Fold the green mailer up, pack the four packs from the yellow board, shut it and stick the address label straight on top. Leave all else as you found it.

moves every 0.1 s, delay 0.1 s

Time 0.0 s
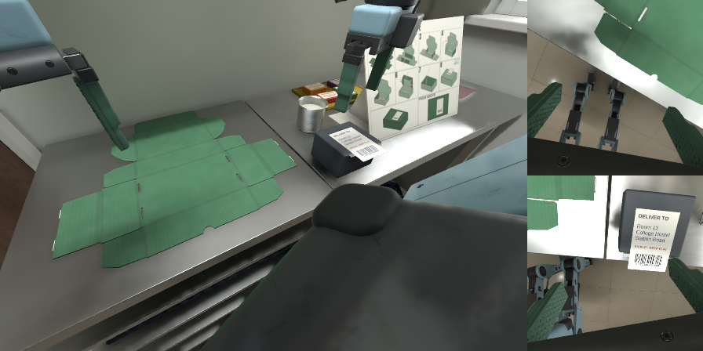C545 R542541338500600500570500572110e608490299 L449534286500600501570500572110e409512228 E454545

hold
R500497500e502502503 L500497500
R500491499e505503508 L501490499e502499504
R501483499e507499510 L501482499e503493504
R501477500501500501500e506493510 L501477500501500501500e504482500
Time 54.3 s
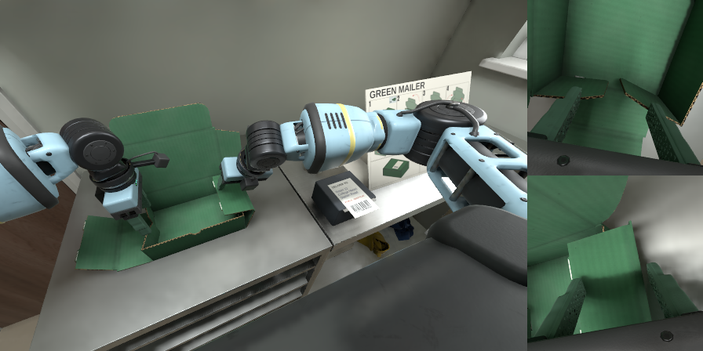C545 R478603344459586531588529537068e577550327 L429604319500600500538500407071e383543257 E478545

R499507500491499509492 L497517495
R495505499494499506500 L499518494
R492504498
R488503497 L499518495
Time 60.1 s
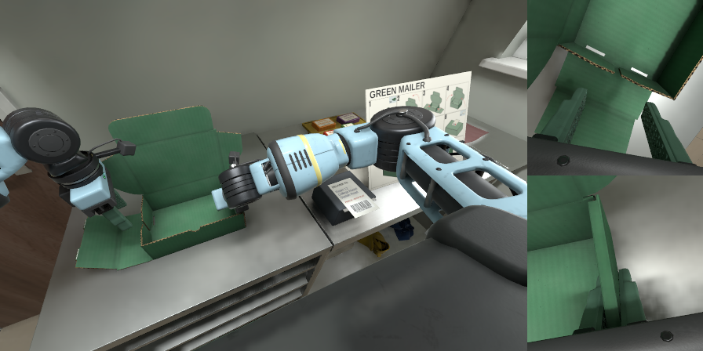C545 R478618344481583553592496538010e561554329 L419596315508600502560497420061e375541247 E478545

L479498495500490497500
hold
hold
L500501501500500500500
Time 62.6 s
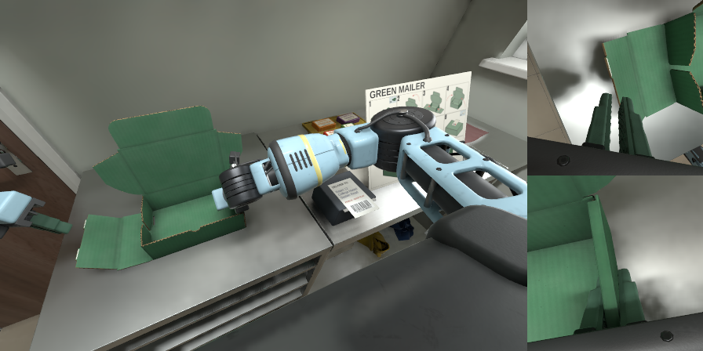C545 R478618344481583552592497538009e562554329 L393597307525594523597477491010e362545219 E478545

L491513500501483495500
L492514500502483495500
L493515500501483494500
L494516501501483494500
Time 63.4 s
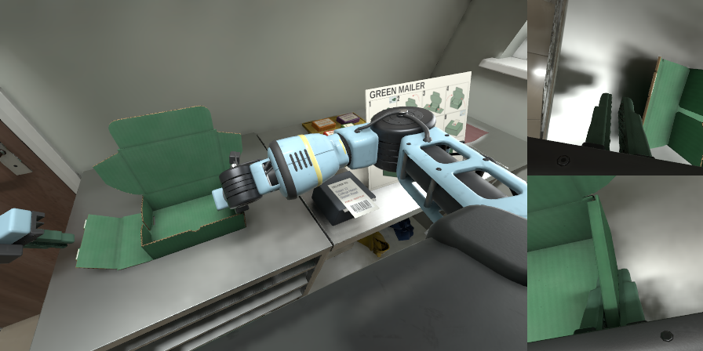C545 R478618344481583552592497538009e562554329 L388610307526589538585460534010e361550211 E478545

L510505506506500485500
L509497505507500484500
L510496506507500485523
L514495507506500486500
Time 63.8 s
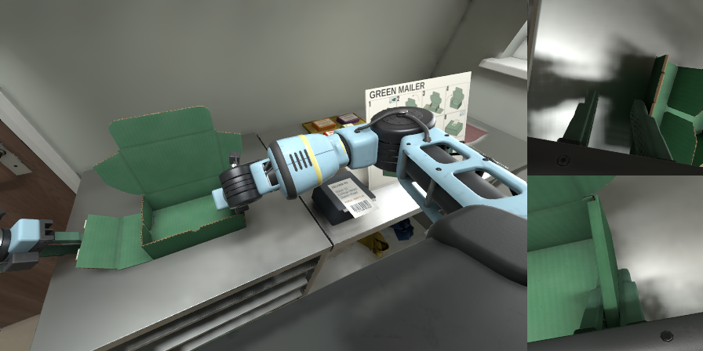C545 R478618344481583552592497538009e562554329 L393614309545576547573438530042e361557208 E478545

L519494510505500487510
L527494513504500490500
L531494515503500493500
L532496515e502501515
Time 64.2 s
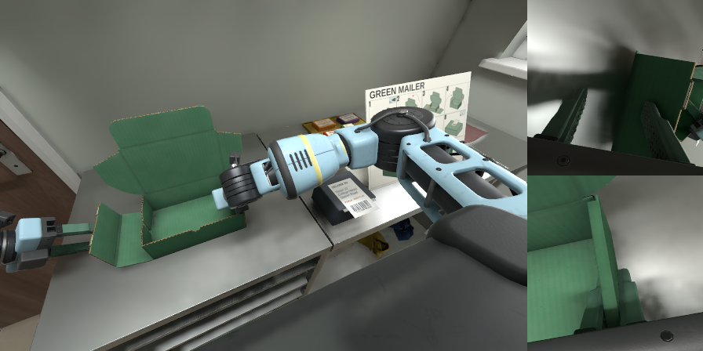C545 R478618344481583552592497538009e562554329 L402611313557564552561425525060e362560211 E478545

L529498514e502498516
L526496512500500500500e503498516
L523493511500500500497e503496514
L521491510499500503500
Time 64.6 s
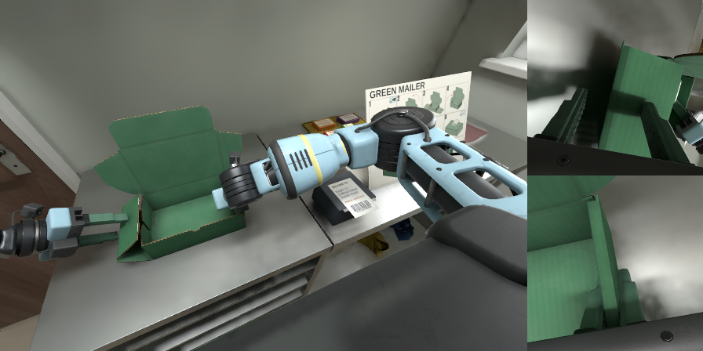C545 R478618344481583552592497538009e562554329 L415609318559562552559423525059e363559217 E478545

L520491510497500506500
L516495509496499511500
L512499508496498515503
L510501508496497517500
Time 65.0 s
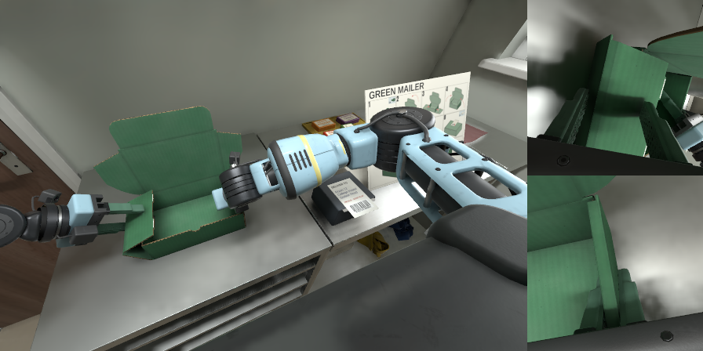C545 R478618345481583552592497538009e562554329 L422606321552568551566430527056e364555223 E478545

L510501508497497518500
L511502508498497518500e510483527
L511503509498497517500
L507506507499497516500
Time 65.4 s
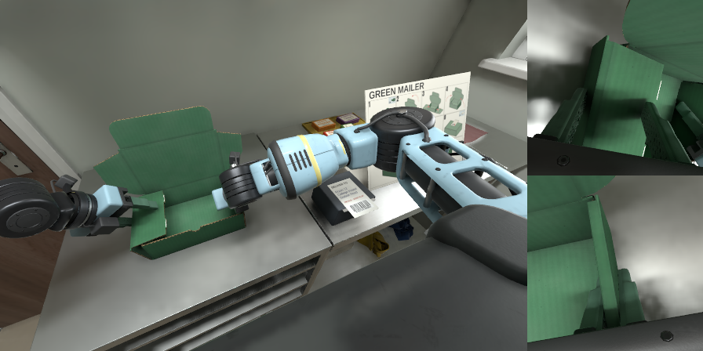C545 R478618344481583552592497538009e562554329 L428606324528582549582453533060e369546237 E478545

L502509505501497515490
L498511503501497515500
L498510502501498515500
L498510502500499515500
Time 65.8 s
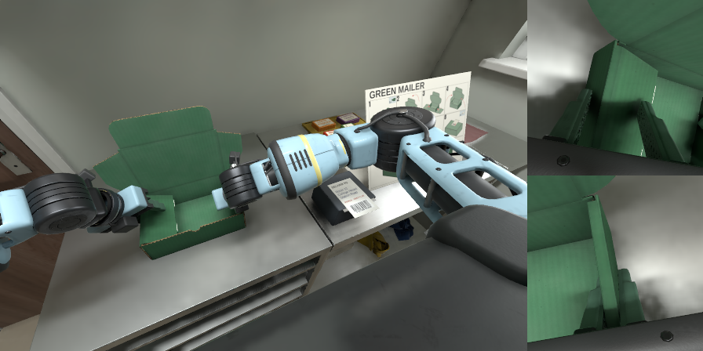C545 R478618344481583552592497538009e562554329 L429609325506586551589472537050e373545245 E478545

L497511501500499515492
L496511501500499515493e512498517
L497513501500499514492e513499517
L496515500500499512493e510503513
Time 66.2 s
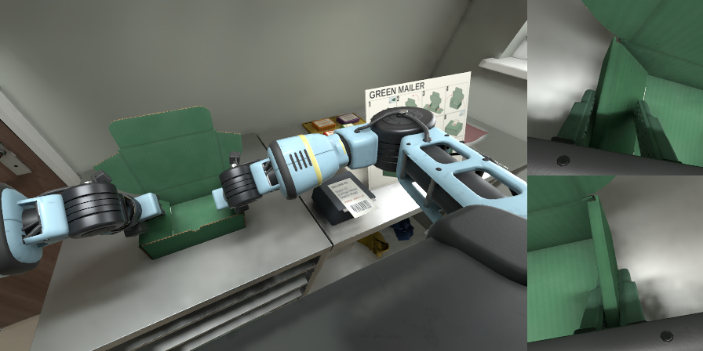C545 R478618344481583552592497538009e562554329 L428612325486584552592492538043e378544252 E478545

L495516499500500509492e507505509
L495515498498500507500
L495508499497500505489
L495505499
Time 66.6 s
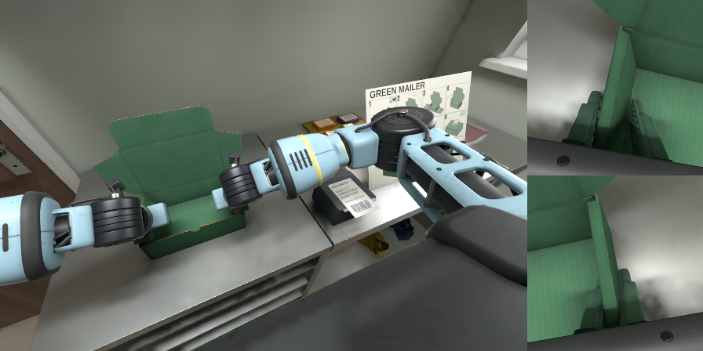C545 R478618344481583552592497538009e562554329 L426616325475581553592504538032e381545254 E478545

L494503499497499502490
R501511503 L493502498497499502490
L493501498497499503490
L493500498497499503490
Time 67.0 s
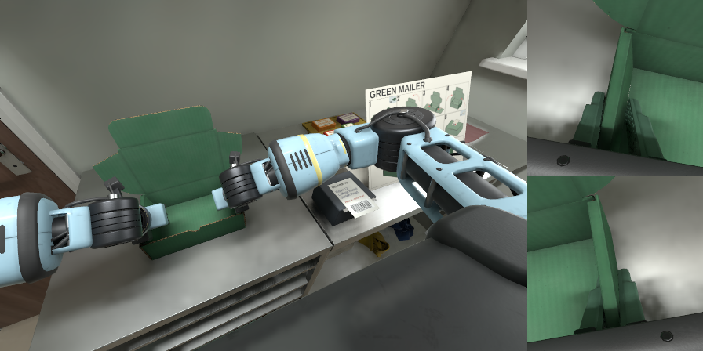C545 R478618344481583552592497538009e562554329 L426615324476581553593503537023e380544253 E478545

L494499499497499502490
L495499500498499502492
L497499501499499502494
L497500501499499502495
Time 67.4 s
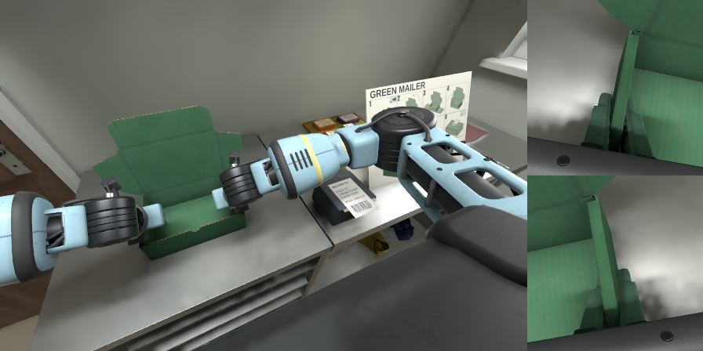C545 R478618344480583552592498539009e562554329 L424615323475582552593505537011e379544252 E478545

L497501501499499502495
hold
hold
hold
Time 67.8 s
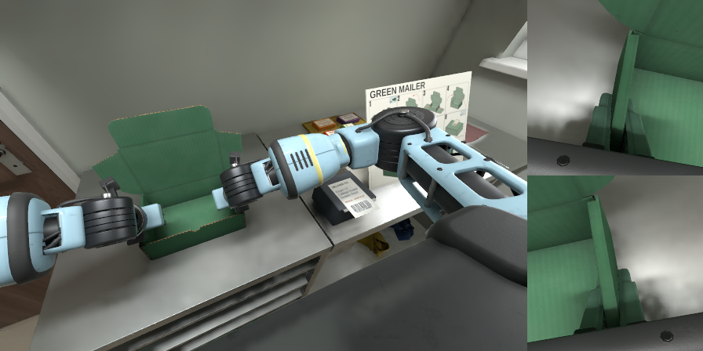C545 R478618344480583552592498539009e562554329 L424615323476582552593503537010e379544252 E478545

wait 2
R501511503504500497507 L497505501498498504507
L497510500
L497513501499499503507
L498518501499499502500
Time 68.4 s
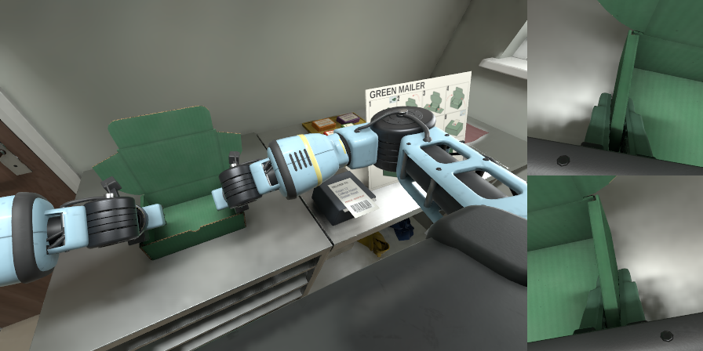C545 R478618344481583552592497539010e561554329 L424615324475582552593505537011e379544253 E478545

L498520500498499501507
L498522500
L497520500
R501511503 L497518501
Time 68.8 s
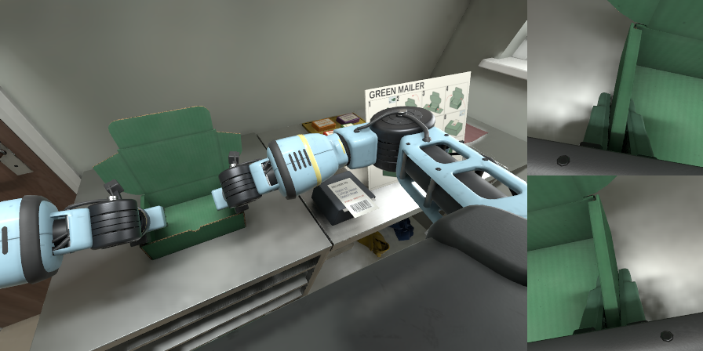C545 R477618345481583552592496539010e561554329 L424618324475583551593505537012e379546253 E478545

R501510503 L497514501
R503509505 L499510503
R513508513 L509509512e514503515
R525509524503501499500 L520509523e524504525
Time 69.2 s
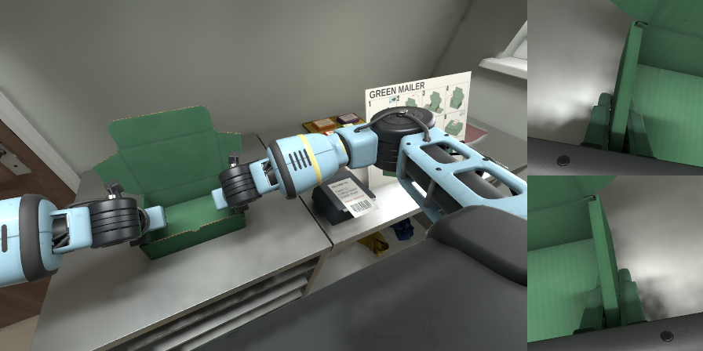C545 R478618345481583553592496539010e563554329 L425618324476583550593505537012e381546255 E478545

R532509530503501499500 L527509529e530507529
R533509530 L529509529e531509527
R532509529 L527509527e532509526
R529509527503501499500 L525509525502499503500
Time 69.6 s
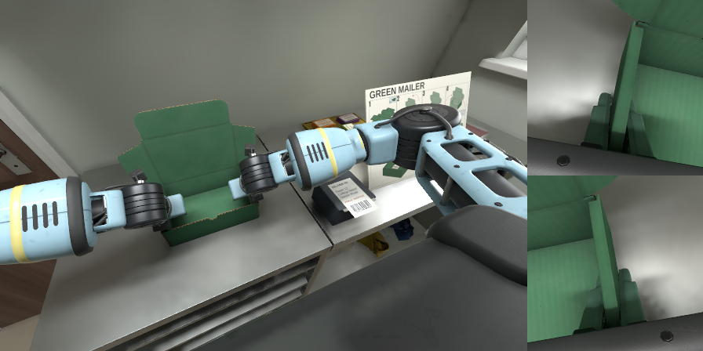C545 R488618354482583553592496538010e572553328 L434618333476583550593505537012e389547263 E478545

R520509519 L516509517
hold
R504509506
hold
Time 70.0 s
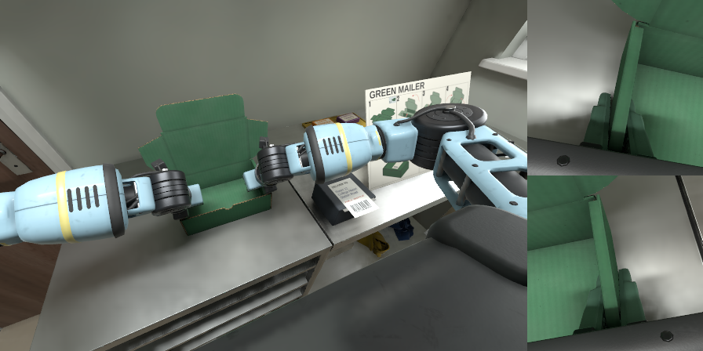C545 R496618360482583553592496538010e579552327 L442618340476583550593505537012e397548268 E478545

R503509505503501499520 L499509502501499503518
hold
R502505505 L499504502
R502487505e502489500 L500485503
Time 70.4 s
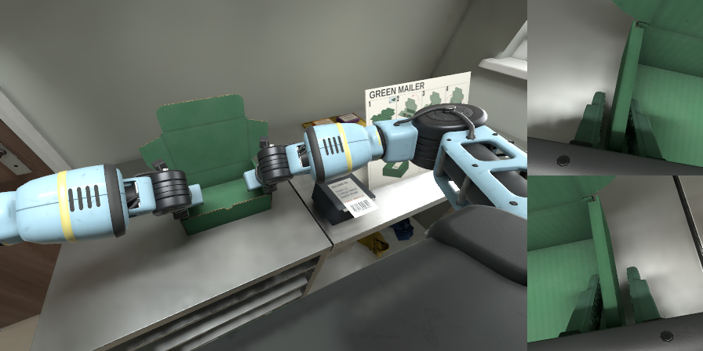C545 R496618360483583553593495537030e579552327 L442618340475583550593506537030e397548269 E478545

R503466504502500500530 L501464503502500501540
R508456498500500500500 L507453501499500500540
R518464490496500499500 L514462495494499497532e507477503
R531478485492500498500 L525472494490499494500e513482507
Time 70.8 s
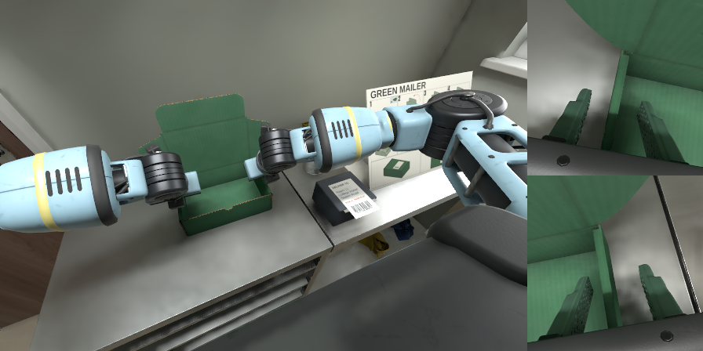C545 R499604359484583553593494537060e585543325 L444603339475584548593507537066e398538268 E478545

R542491482489500497500 L533481494486499492500
R546497479488500497500 L536486493484499492500
R547496478487500496500e540493480 L536484492484500491500
R547496477487500496500e537494478 L536484491483500491500
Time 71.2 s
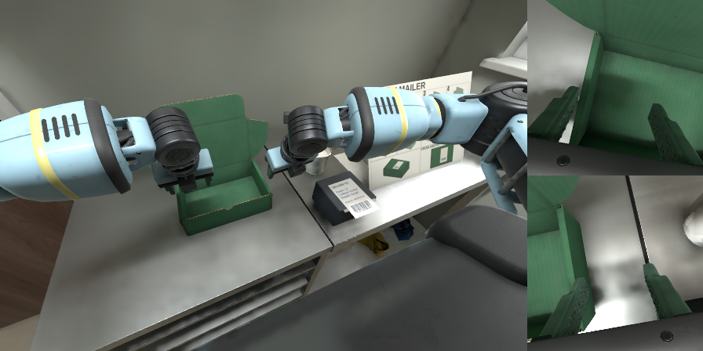C545 R517599351487591540593497538060e601540318 L457594336484594529593504537076e406535273 E478545

R547496477487500496500e536497476 L536485492483499491500
R548497477487501496500 L537485492484499491500
R547497478487501496500 L534485493485499492500
R547496477487500496500 L520491495491500495500
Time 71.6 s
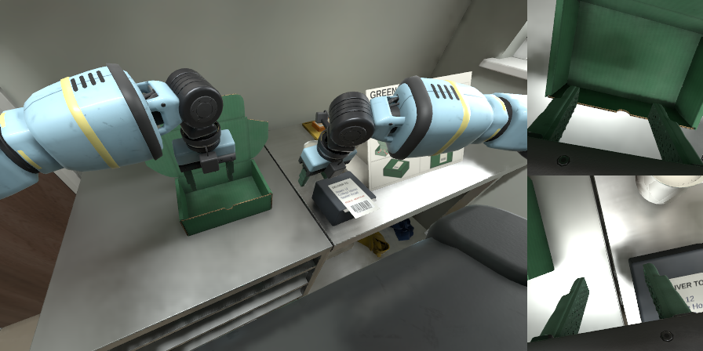C545 R535597342492597525593498538060e614539309 L471587333496600508593501537076e416535277 E478545

R547495477487500496500 L506498498
R547495477487501496500
R544495479488501497500
R528498486492500498500
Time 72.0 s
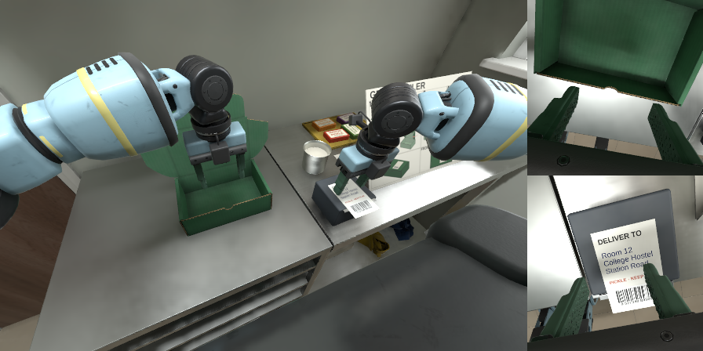C545 R557594331498600504593501537060e629542293 L476585331500600500593500537076e420535278 E478545

R510500495
hold
hold
hold
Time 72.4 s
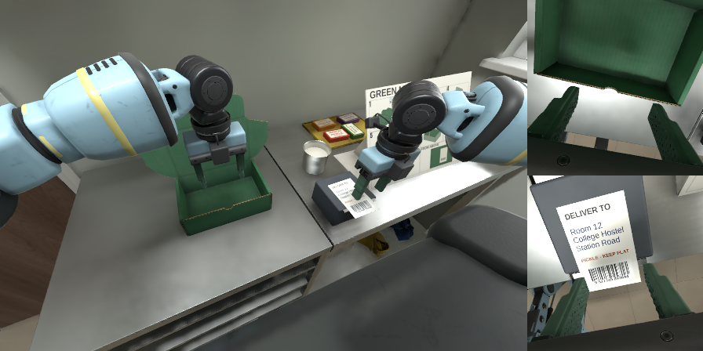C545 R562594329499600500593502537060e630542291 L476585331500600500593500537076e420535278 E478545

L501501500
L501501499
R502500500 L502500499
hold
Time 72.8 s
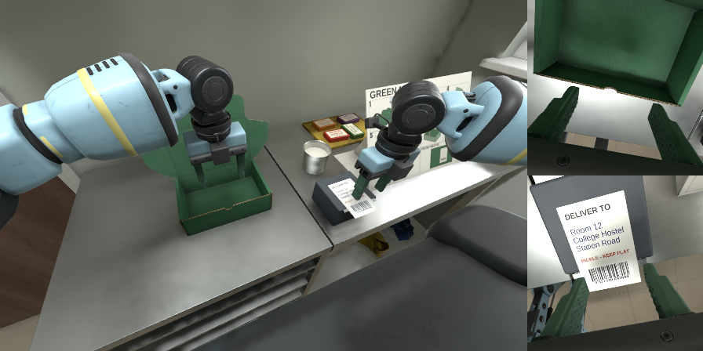C545 R562594329499600499593501537060e630542291 L477585331500600500593500537076e420535278 E478545

hold
hold
L499500499
L498500499 B500499499
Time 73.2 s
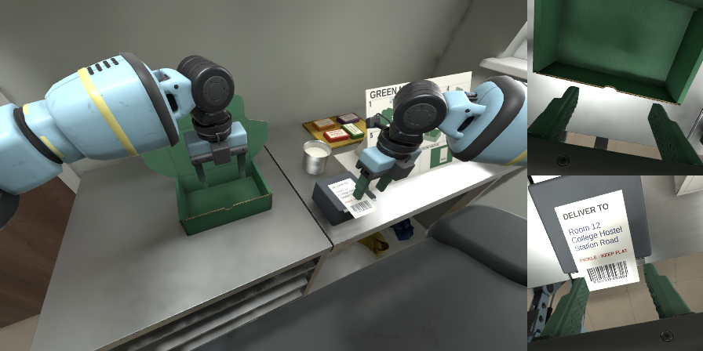C545 R563594329499600499593501537060e630542291 L477585331500600500593500537076e421535278 E478545

L497500499 B500498498
L496501498499499500500 B500497498
L493501497 B501495497
L491501496500499500500 B501494496
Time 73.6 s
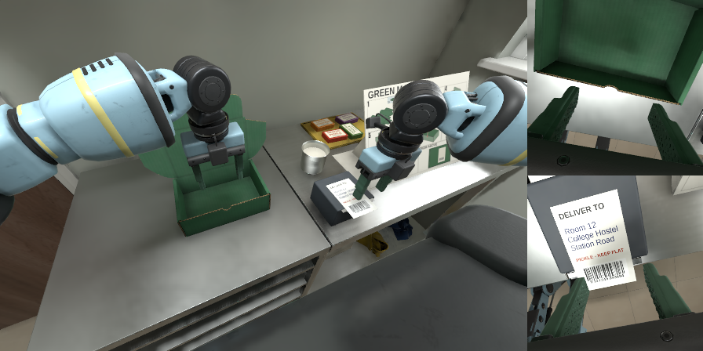C545 R563594329499600500593501537060e630542291 L475585330500600499592500538076e419535278 E478545

L489500495 B501493494
L487500494500499500500e486497495 B501491494
L486500493500498500500 B501490493
L485501493500498500500 B501489492
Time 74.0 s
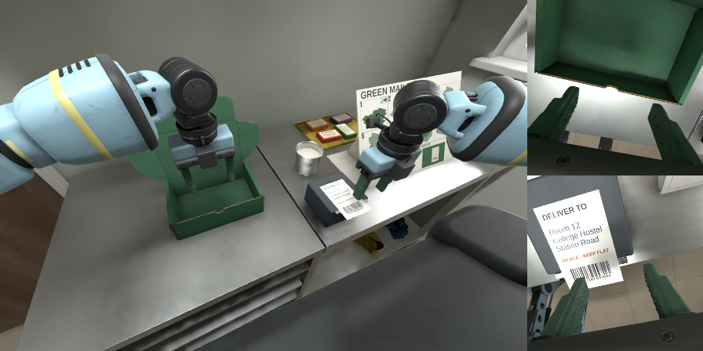C545 R563594328499600499593501537060e630542291 L470585328500600500592500539076e414534276 E478545

L483500492500498500500 B502488491
L481500491 B502487491
L480500491499498500500 B502486490
L479501489499498500500 B501486490
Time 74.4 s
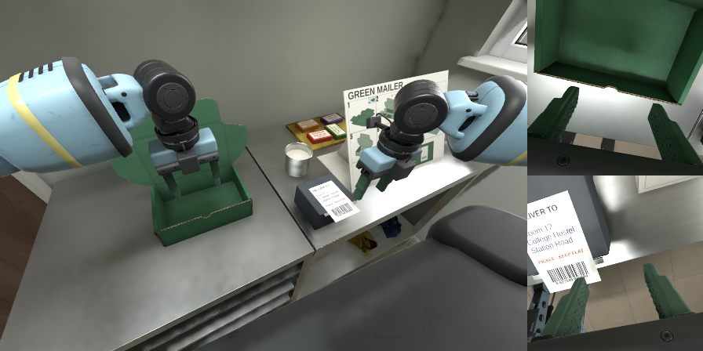C545 R563594328499600499593501537060e629542291 L462585324500600500591500542076e405534272 E478545

L479500488500498500500 B501485489
L478500488500498500500e480497487 B502484489
L478500488500497500500 B502484488
L477500488 B502484488
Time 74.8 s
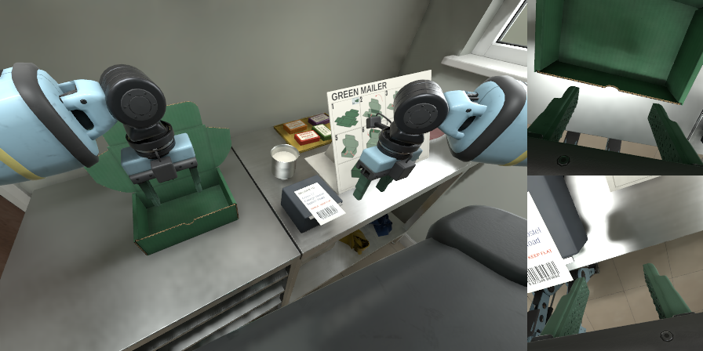C545 R563594328499600500593501537060e629542291 L453585319500600500589500545076e396534267 E478545

L477501487499498500500 B502483488
L477500486499497500500 B502483488
L478500487 B502484488
L478500487500498500500 B502484488
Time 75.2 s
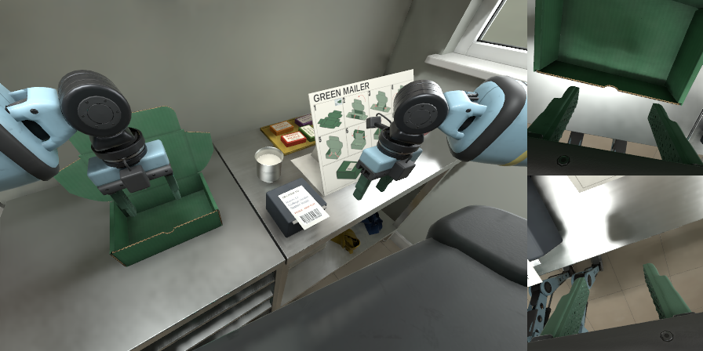C545 R563594328499600499593501537060e630542291 L441585313500600500587500549076e386535259 E478545

L477500486500497500500 B502484489
L478500486 B502484489
L480500487500498500500 B502485489
L481500488500498500500e487498483 B502485489
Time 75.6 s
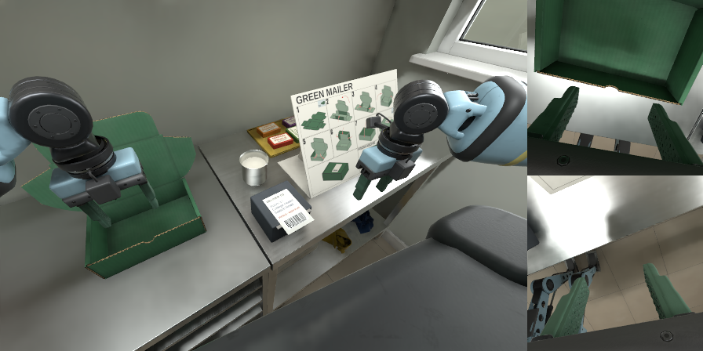C545 R563594328499600499593501537060e630542291 L432585307500600500586500552076e379536251 E478545

L481500488500498500500e488497483 B501486490
L483500488500498500500 B501487491
L484501489499498500500 B501488492
L485500490 B502489492
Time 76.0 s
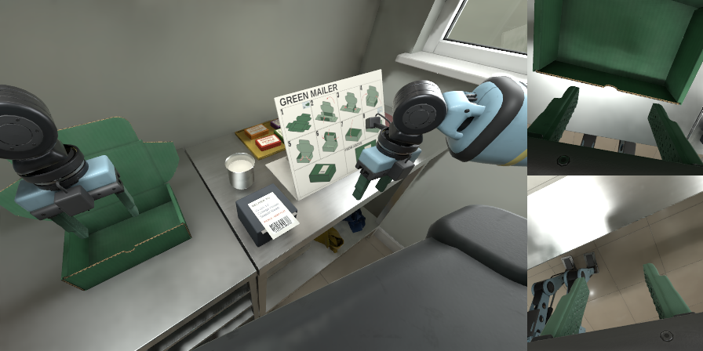C545 R562594329499600499593501537060e630542291 L424585302500600500584500554076e374536244 E478545

L487500491500499500500 B502490493
L489500492500498500500 B501491494
L490500493 B501493494
R500500499 L492500494 B501494495
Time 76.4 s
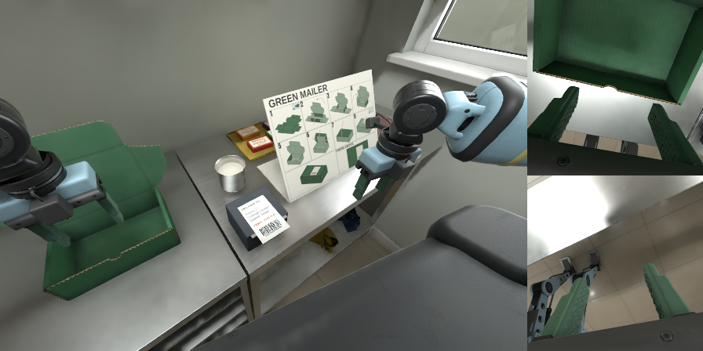C545 R563594329499600499593501537060e630542291 L420585299500600500583500556076e371536239 E478545

L493500496500499500500 B500495497
L495500497 B500497498
B500498498
L499500498
